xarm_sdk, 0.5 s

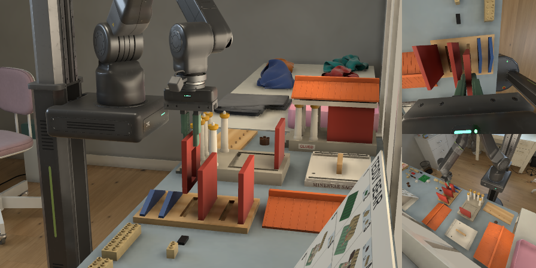R 396 -378 168, 0 0 -100, -100 -2 0, 11. Base. Camera 757 -1552 521, -27 93 -27, 96 27 -1
arm.set_servo_cartesian([395.9, -377.6, 168.4, 180.0, 0.0, -88.8])
arm.set_gripper_position(88)
base.move(0.0, 0.0, 0.0)

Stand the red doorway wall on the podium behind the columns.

arm.set_servo_cartesian([407.1, -287.6, 245.1, 179.9, 0.1, -89.3])
arm.set_gripper_position(4)
